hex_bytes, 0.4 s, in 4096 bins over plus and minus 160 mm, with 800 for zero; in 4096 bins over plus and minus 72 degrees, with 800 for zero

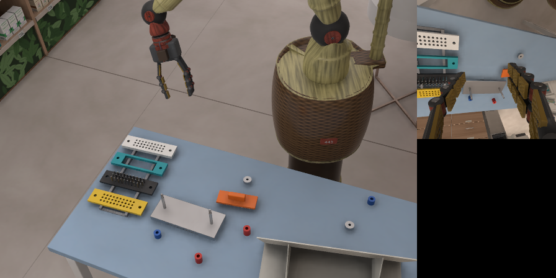R -199 1202 1374, 19 92 -35, 97 -24 -10, 74. Base. Camera 1489, -6 72 69, 100 8 0

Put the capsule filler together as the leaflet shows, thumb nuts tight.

8088017FC800800800701712633800
